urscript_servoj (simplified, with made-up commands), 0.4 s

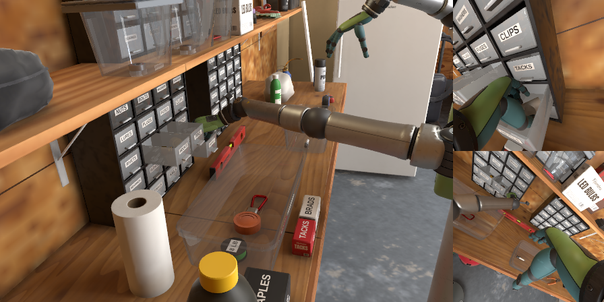R joints 143 23 -97 90 -68 79 -133, 462 0 423, 0 0 -100, 92 38 0, 96, tips 15 -12 123, 21 106 124, 4 106 125, -13 107 122, -28 104 102. L joints 94 11 -114 22 54 -56 97, 871 353 130, 47 15 -87, -41 -83 -37, 31, tips 15 -15 125, 15 -79 126, 7 -44 74, -10 -40 65, -22 -40 58. Camera -110 1143 653, 65 -63 -42, -71 -70 -6
right: servoj([2.4981, 0.4093, -1.6913, 1.5660, -1.1809, 1.3702, -2.3288])
right: rq_move(0)
right: set_thumb([0.015, -0.012, 0.123])
right: set_index([0.021, 0.106, 0.124])
right: set_middle([0.004, 0.106, 0.125])
right: set_ring([-0.013, 0.107, 0.122])
right: set_little([-0.028, 0.104, 0.102])
left: servoj([1.6408, 0.1973, -1.9914, 0.3799, 0.9483, -0.9809, 1.7011])
left: rq_move(172)
left: set_thumb([0.015, -0.015, 0.125])
left: set_index([0.015, -0.079, 0.126])
left: set_middle([0.007, -0.044, 0.074])
left: set_ring([-0.010, -0.040, 0.065])
left: set_little([-0.022, -0.040, 0.058])

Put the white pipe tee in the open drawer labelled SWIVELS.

left: servoj([1.7268, 0.2457, -2.0376, 0.5200, 0.9807, -1.0464, 1.7330])
left: rq_move(173)
left: set_ring([-0.010, -0.040, 0.066])
left: set_little([-0.021, -0.039, 0.060])
